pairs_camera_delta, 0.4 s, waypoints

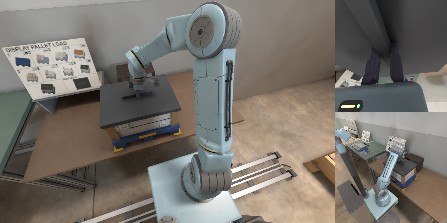R -156 -90 663, -17 63 76, 29 77 -57, 18. Base. Camera 769, 0 -60 -80

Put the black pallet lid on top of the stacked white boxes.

position x=+1 y=+6 z=+7 grip=-18 | base forward=+0 left=+0 turn_left=+0.0
